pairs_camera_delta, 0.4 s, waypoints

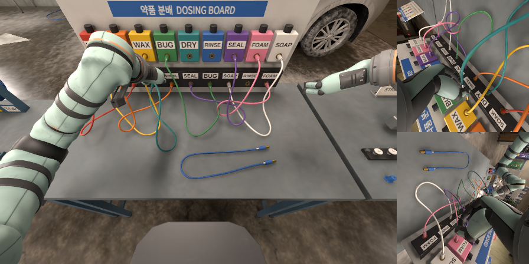R 309 -128 402, 1 -30 95, -94 31 11, 0, tips 15 31 90, 15 47 91, 6 37 62. L -155 -164 470, -46 -18 87, -89 13 -44, 6, tips 15 -36 103, 15 -54 93, 3 -54 106. Base. Head 0 45. Camera 1327, 0 -58 -81

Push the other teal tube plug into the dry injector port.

R: position x=+0 y=+0 z=+0 thumb thumb_x=+0 thumb_y=+0 thumb_z=-1 index index_x=+0 index_y=+0 index_z=+0 middle middle_x=+0 middle_y=+0 middle_z=+0 | L: position x=+105 y=-51 z=+21 rotation rx=-0.4 ry=+14.1 rz=+18.8 grip=-6 thumb thumb_x=+3 thumb_y=-29 thumb_z=-18 index index_x=+1 index_y=+8 index_z=-2 middle middle_x=+1 middle_y=+11 middle_z=-5
